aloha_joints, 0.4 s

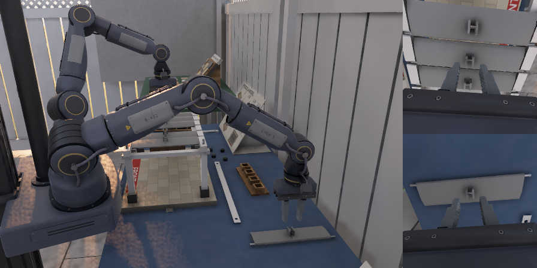R joints 4 68 -30 51 10 59 88, 629 -349 854, 0 0 -100, -96 29 0, 34. L joints 25 19 26 100 -31 66 -93, 440 285 1062, 0 0 -100, -96 30 0, 34. Torso joints 577. Base. Camera 74 -986 1428, 36 86 -35, 92 -39 -2
[0.432, 0.332, 0.457, 1.748, -0.542, 1.155, -1.629, 0.31, 0.064, 1.188, -0.519, 0.887, 0.168, 1.029, 1.528, 0.31, 0.577, 0.000, 0.000, 0.000]

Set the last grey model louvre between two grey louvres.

[0.432, 0.332, 0.457, 1.748, -0.542, 1.154, -1.628, 0.31, 0.085, 1.250, -0.515, 0.870, 0.172, 0.979, 1.531, 0.31, 0.577, 0.000, 0.000, 0.000]
